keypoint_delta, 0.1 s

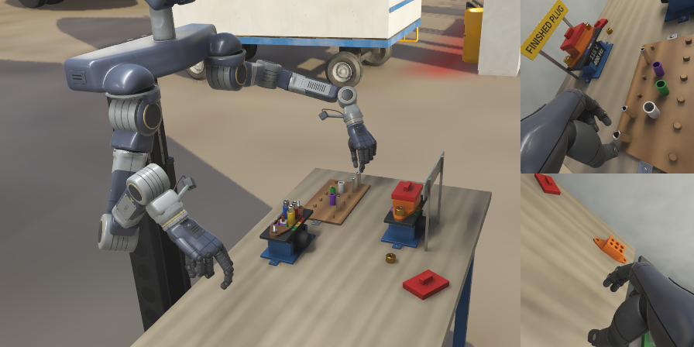R -156 661 981, 0 100 0, 88 0 -47, 69, tips 15 5 125, 24 88 126, 6 89 126, -10 40 66, -21 39 60. L 279 736 1690, 0 100 0, -29 0 96, 14, tips 15 -26 124, 15 -68 126, 6 -44 74, -10 -40 66, -22 -39 60. Base. Camera 1668, -3 40 92, 100 7 0

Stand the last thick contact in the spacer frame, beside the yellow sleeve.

R500500500496500502504500498t500500500i500500500m500500500r500500500l500500500 L499514499499499504502499496t500500500i500500500m500500500r500500500l500500500
